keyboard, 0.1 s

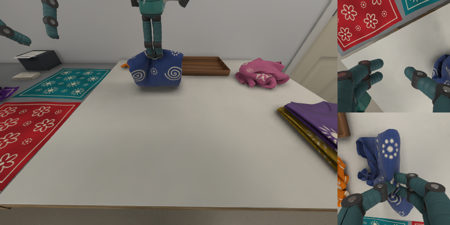R -35 104 377, 0 98 17, -6 17 -98, 0, tips 0 -5 142, 12 8 145, -12 8 145. L -258 41 277, 5 100 0, 50 -3 86, 33, tips 0 26 146, 12 -24 147, -12 -25 147. Base. Head 0 42. Camera 1049, 0 67 74, 100 0 0

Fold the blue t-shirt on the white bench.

R> d1 r11 w4 k1 L> x1
